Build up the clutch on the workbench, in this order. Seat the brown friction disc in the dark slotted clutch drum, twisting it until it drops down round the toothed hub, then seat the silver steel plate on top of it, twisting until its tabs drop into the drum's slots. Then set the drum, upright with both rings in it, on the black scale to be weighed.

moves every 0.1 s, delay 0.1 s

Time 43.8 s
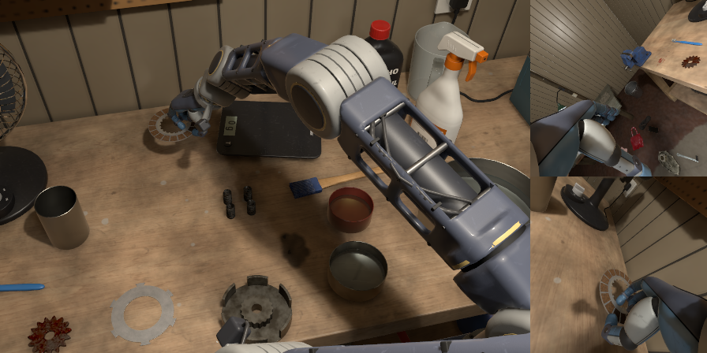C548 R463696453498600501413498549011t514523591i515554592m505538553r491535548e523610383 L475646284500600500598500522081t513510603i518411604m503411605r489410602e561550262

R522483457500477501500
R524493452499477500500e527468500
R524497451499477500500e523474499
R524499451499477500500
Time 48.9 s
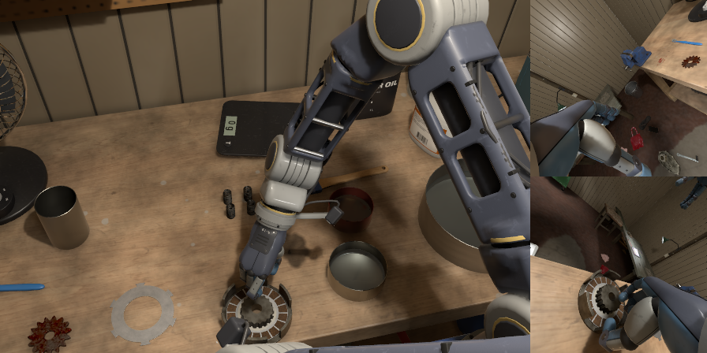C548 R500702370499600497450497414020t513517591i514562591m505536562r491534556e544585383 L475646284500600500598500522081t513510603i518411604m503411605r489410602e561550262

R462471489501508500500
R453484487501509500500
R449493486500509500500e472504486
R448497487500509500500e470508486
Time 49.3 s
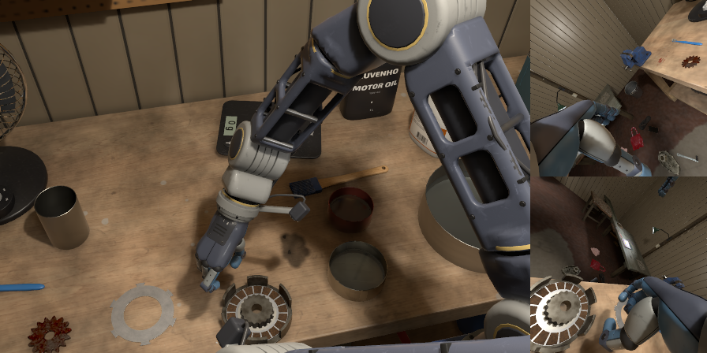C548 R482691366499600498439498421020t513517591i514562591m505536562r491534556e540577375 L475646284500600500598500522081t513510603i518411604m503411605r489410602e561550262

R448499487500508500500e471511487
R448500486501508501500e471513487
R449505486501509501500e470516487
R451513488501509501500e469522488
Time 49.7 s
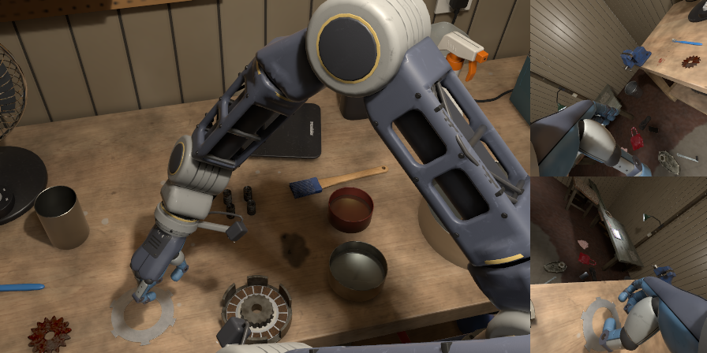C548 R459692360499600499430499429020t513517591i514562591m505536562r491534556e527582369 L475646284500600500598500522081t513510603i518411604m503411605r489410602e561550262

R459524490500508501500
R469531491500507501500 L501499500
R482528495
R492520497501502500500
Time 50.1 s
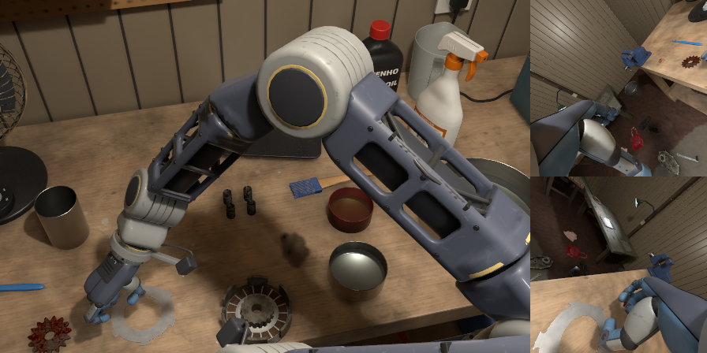C548 R442703356499600499422499437020t513517591i514562591m505536562r491534556e514594365 L474646284500600500598500522081t513510603i518411604m503411605r489410602e561550262

R497510499
hold
R501498500500500501500
R502498500
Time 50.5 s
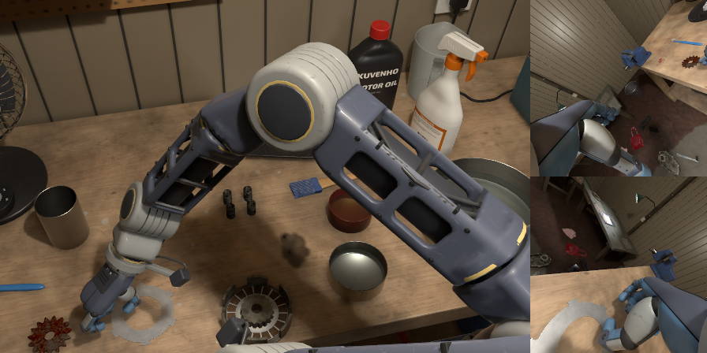C548 R440707356499600500421499438020t513517591i514562591m505536562r491534556e511599366 L475646284500600500598500522081t513510603i518411604m503411605r489410602e561550262

hold
hold
hold
R502505499
R502511498
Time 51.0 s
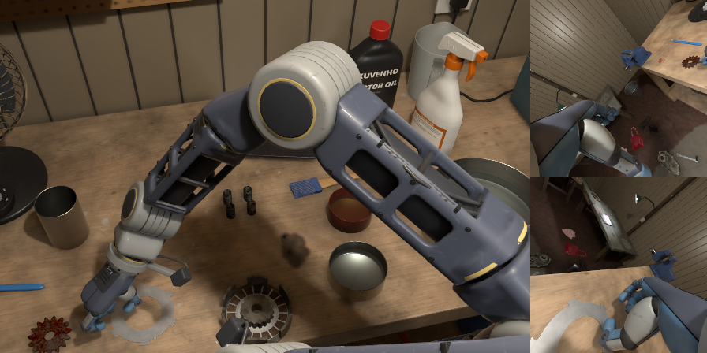C548 R441707356499600499421499438020t513517591i514562591m505536562r491534556e512599366 L474646284500600500598500522081t513510603i518411604m503411605r489410602e561550262

R502515499
R502515499
R502511499
R501506500
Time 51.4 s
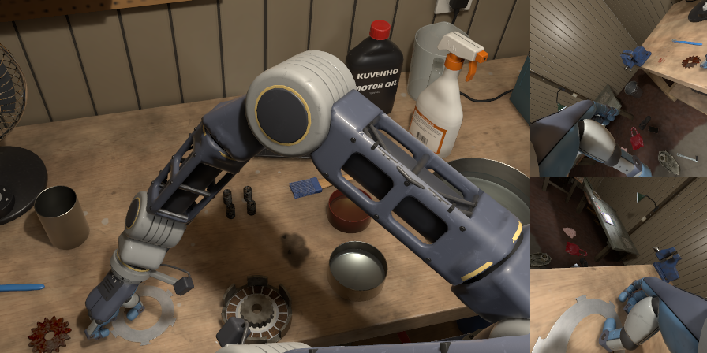C548 R441713355499600499422499438020t513517591i514562591m505536562r491534556e511603368 L474646284500600500598500522081t513510603i518411604m503411605r489410602e561550262

R501502500
hold
hold
hold
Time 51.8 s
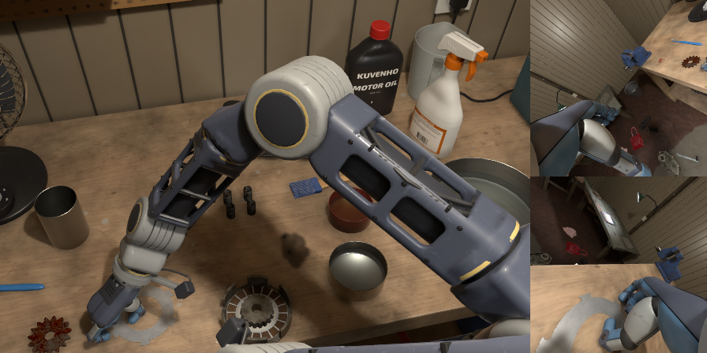C548 R441715355499600499422499438020t513517591i514562591m505536562r491534556e511605369 L475646284500600500598500522081t513510603i518411604m503411605r489410602e561550262

R501500500
R501502500
R501504500
R501505500
hold
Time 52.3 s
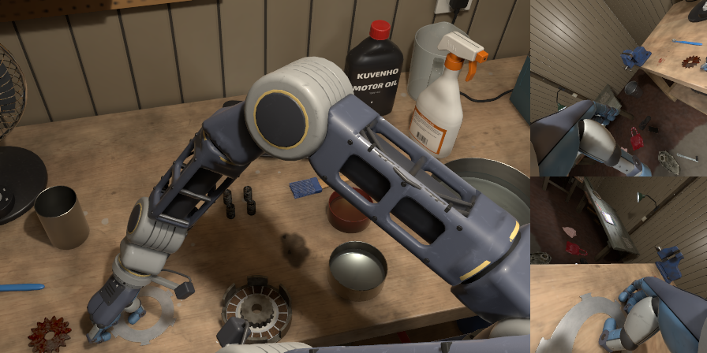C548 R441715355498600499422498438020t513516590i514562591m505536562r491534556e511606369 L475646284500600500598500522081t513510603i518411604m503411605r489410602e561550262

hold
R502504500t501505501i500496501
R502503500
Ri500496501
Ri500496501
Ri500496501
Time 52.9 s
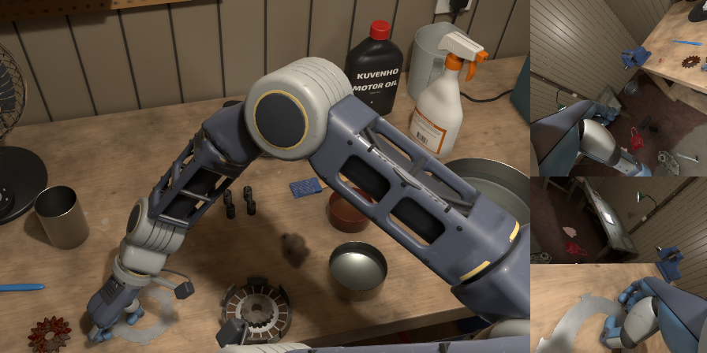C548 R441715355499600500422499438016t514519590i514559591m505536562r491534556e511606369 L474646284500600500598500522081t513510603i518411604m503411605r489410602e561550262

Rt500499501i500496501
R502504500t500497500i501496500
Rt500501500i500498500
Rt501506498i501496498m500500498r500500498
R503504500t501510498i501493497m500500497
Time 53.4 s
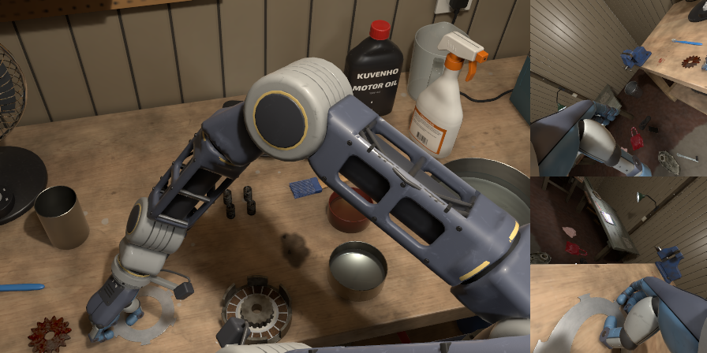C548 R441715355498600499422498438014t514519590i515555591m505536562r491534556e510606369 L474646284500600500598500522081t513510603i518411604m503411605r489410602e561550262

Ri502491497r500500497
Rt501509498m500500497
Rm500500497r500500498
Rr500500498
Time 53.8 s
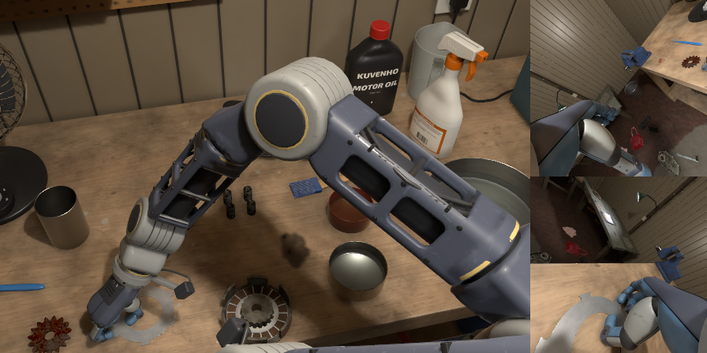C548 R441715355498600500421499438013t514521590i515557591m505536559r491534553e511606369 L475646284500600500598500522081t513510603i518411604m503411605r489410602e561550262

Rm500500497r500500498
R501498500
R502495499m500500498r500500498
R502490499500501500500
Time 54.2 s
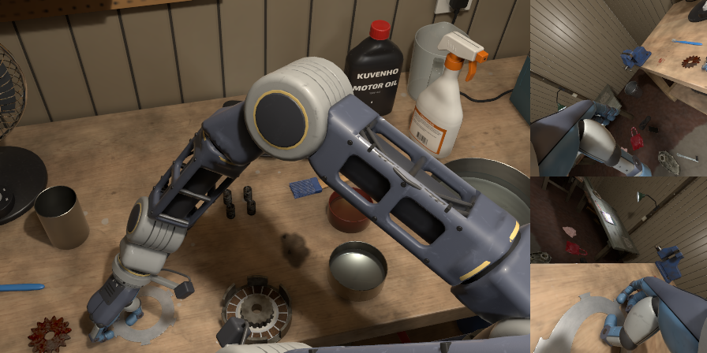C548 R441715355499600500422499438013t515521591i515556592m505536555r491534551e511605369 L474646284500600500598500522081t513510603i518411604m503411605r489410602e561550262

R502482500t500509496m500501498r500501498
R505472501500504500500
R512461501500511500500
R523459503500516500500r500501498
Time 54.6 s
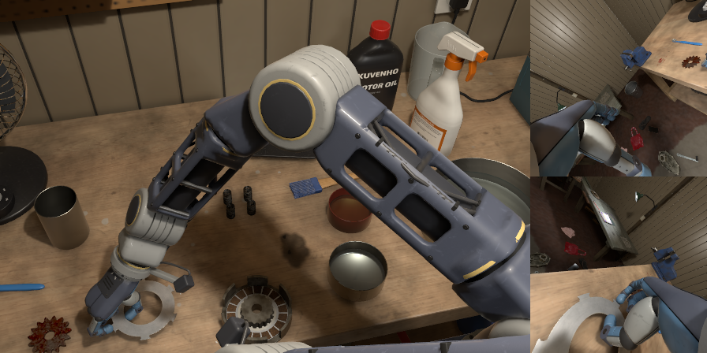C548 R442708355499600499420499440013t515521591i516556592m505537553r491535549e513599368 L474646284500600500598500522081t513510603i518411604m503411605r489410602e561550262

R536467504500517500500
R544481506500516500500
R547492506500515499500
R547499506500515499500e562524552
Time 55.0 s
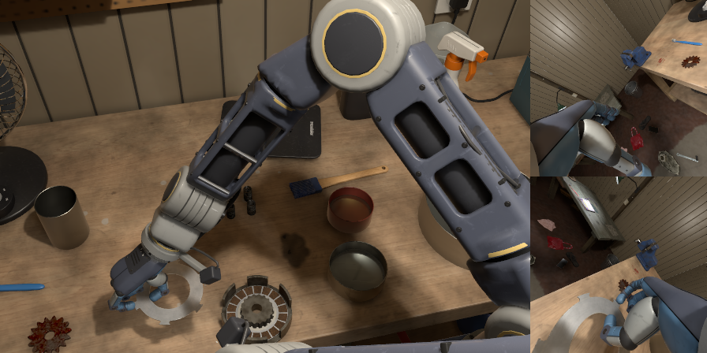C548 R455695357499600500408499462013t515521591i516556592m505537553r491536547e531586376 L475646284500600500598500522081t513510603i518411604m503411605r489410602e561550262

R548503506500516500500e563534548
R548507507500517501500
R542515506500515501500
R533520505500512500500
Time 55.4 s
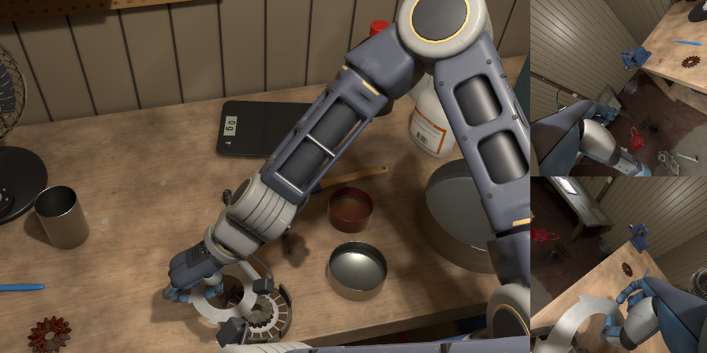C548 R476696360499600500401499485013t515521591i516556592m505537553r491536547e558599396 L475646284500600500598500522081t513510603i518411604m503411605r489410602e561551262

R521519503500507500500e518530512
R511513501e511520508
R505506500
hold
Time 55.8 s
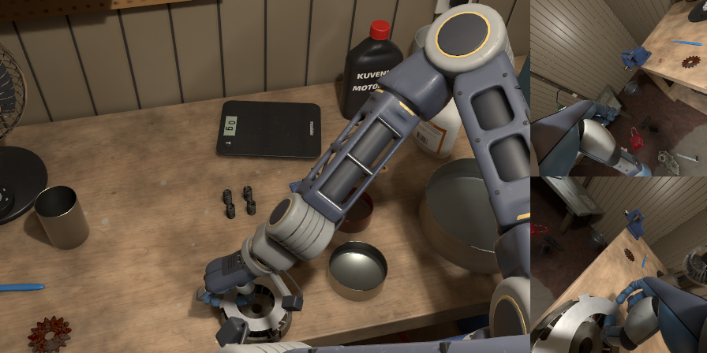C548 R486704361498600500400498497013t515521591i516556592m505537553r491536547e568612403 L474646284500600500598500522081t513510603i518411604m503411605r489410602e561550262

hold
hold
hold
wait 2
R501502500500504498500
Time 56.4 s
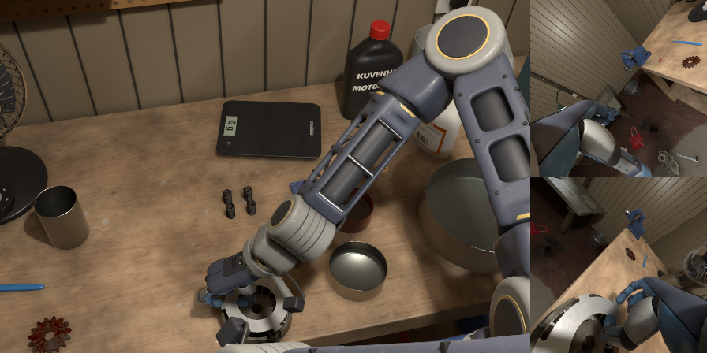C548 R486705361499600500400499496013t515521591i516556592m505537553r491536547e568613403 L474646284500600500598500522081t513510603i518411604m503411605r489410602e561550262

R501505501501507496500
R501505502501507497500
R501503502500506499500
R501502502500504500500
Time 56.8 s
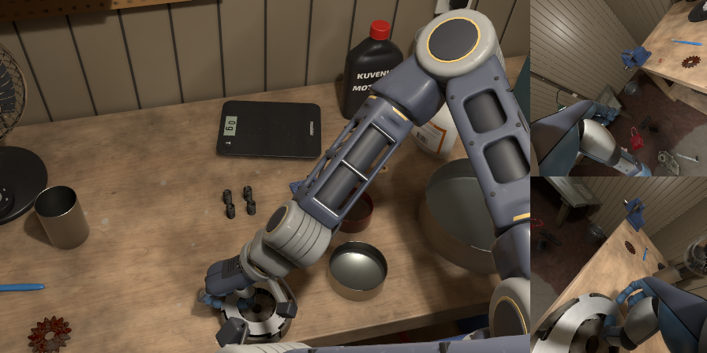C548 R486707362503600501400502505013t515521591i516556592m505537553r491536547e566614403 L474646284500600500598500522081t513510603i518411604m503411605r489410602e561550262

R501501501500503500500
R501501500500502500500
hold
R501500500
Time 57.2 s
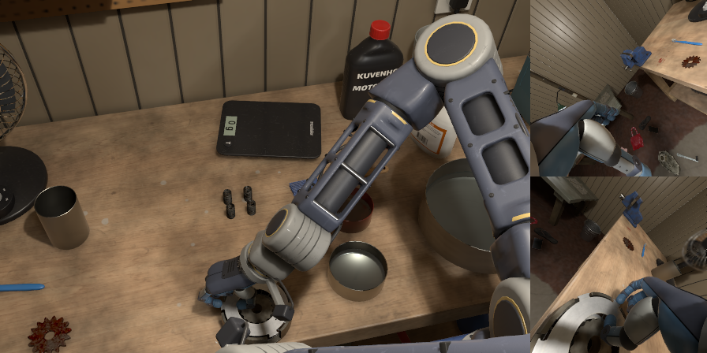C548 R486708363503600501400502509013t515521591i516556592m505537553r491536547e566616403 L474646284500600500598500522081t513510603i518411604m503411605r489410602e561550262

R502500500
hold
hold
R501499500
Rt501510495i500491496
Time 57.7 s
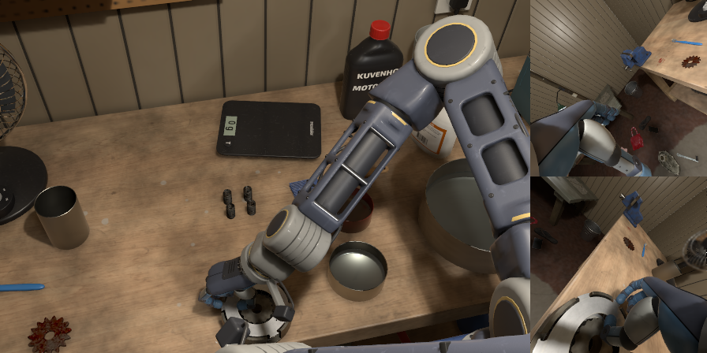C548 R486708363502600501400502509013t515521591i516556592m505537553r491536547e566616403 L474646284500600500598500522081t513510603i518411604m503411605r489410602e561550262

hold
R501500499
R501502500t501507497i501493497
Rt501503499i501497499
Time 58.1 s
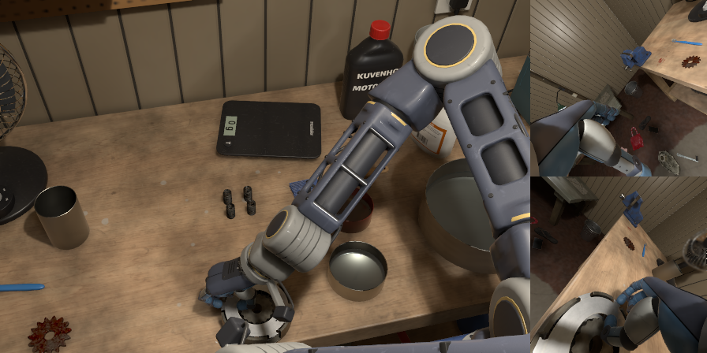C548 R486709363503600501400502509013t514521591i514556592m505537553r491536547e565617403 L474646284500600500598500522081t513510603i518411604m503411605r489410602e561550262

Rt500499500i500501500
Rt500496500i500503500
Rt499494501i499506500
Rt499496500m500499504r500499504
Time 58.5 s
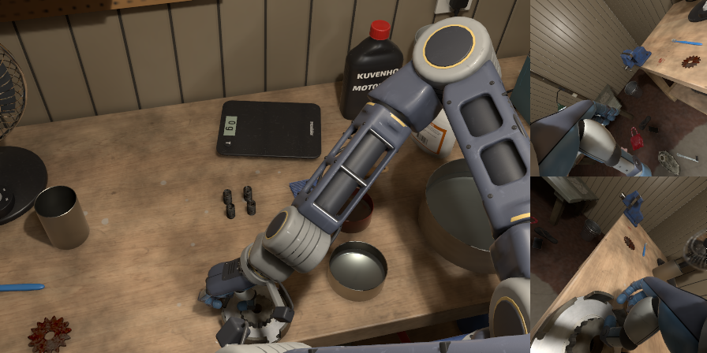C548 R486709363503600501400503509016t514519591i514558592m505537553r491536547e565617403 L474646284500600500598500522081t513510603i518411604m503411605r489410602e561550262

Rm500500505r500498505
Rt500501499m500500505r500498506
Rm500500505r500499505
Rm500500504
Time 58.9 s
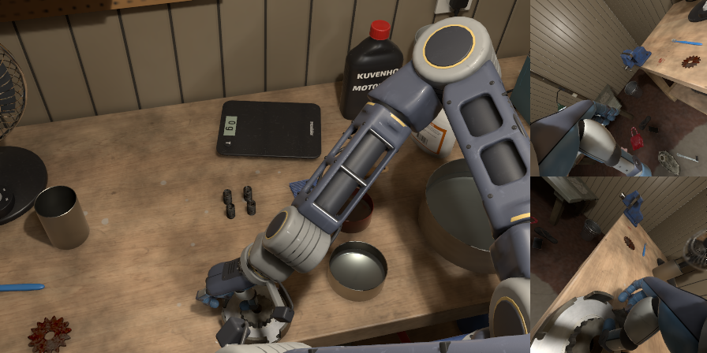C548 R486709363503600501400503509021t514516591i514562592m505537558r491534552e565617403 L474646284500600500598500522081t513510603i518411604m503411605r489410602e561550262

Rm500500503r500500502
Rm500500502
Rr500500501
R501497499
R502489499e503493499
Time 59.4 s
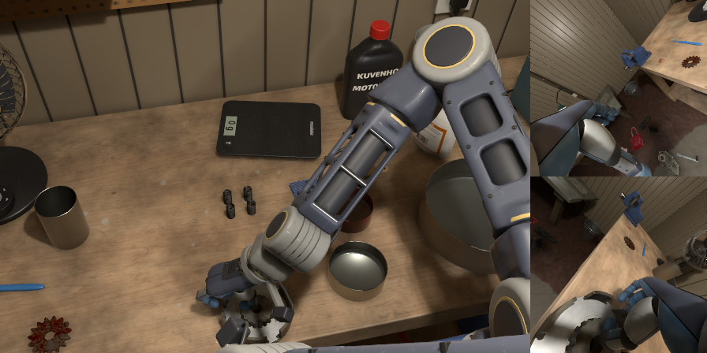C548 R486709363503600501400503509020t514517591i514562592m505537562r491533555e565617403 L474646284500600500598500522081t513510603i518411604m503411605r489410602e561550262

R503480499500498501500t499495500i499506500e507482497
R507475499500491501500t499488506i499515509e510468493
R513475498500482501500t500484511i499523513e513458489
R521480497499478501500t500480511i500519510e516459487
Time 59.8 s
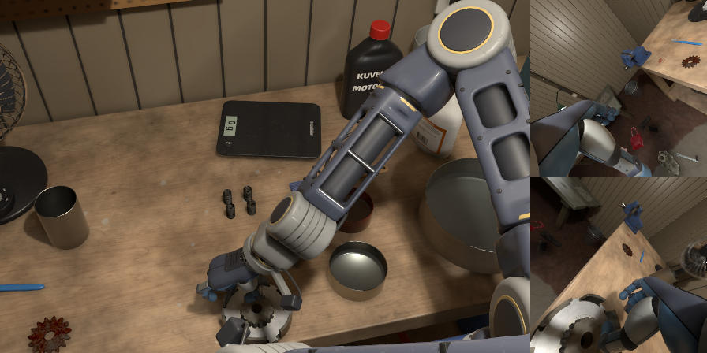C548 R488701362502600501400502500032t513510594i512572598m505537562r491534555e568609402 L474646284500600500598500522081t513510603i518411604m503411605r489410602e561550262

R526487496499478501500t501484507
R523493495499482501500i500504500
R516496497499488501500t499496500
R509498499500494500500t499498500i500501500
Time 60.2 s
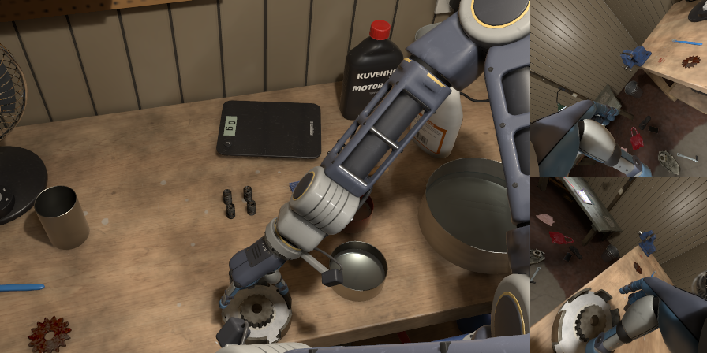C548 R497696360500600500404500471059t514491604i513589604m505537562r491534555e574594396 L474646284500600500598500522081t513510603i518411604m503411605r489410602e561550262

R504499499500498500500
hold
hold
R501499500
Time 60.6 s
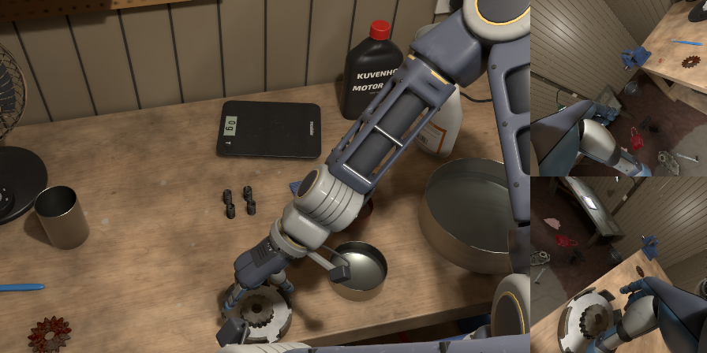C548 R498696360500600500405500467060t513490603i513589604m505537562r491534555e574592395 L474646284500600500598500522081t513510603i518411604m503411605r489410602e561550262

Ri501500500m500500504r500500501
Ri503500500m499501517r500499511
Ri504501500m498519535r499511534
Ri504501500m498546537r498536545
Rm499546525r498557533
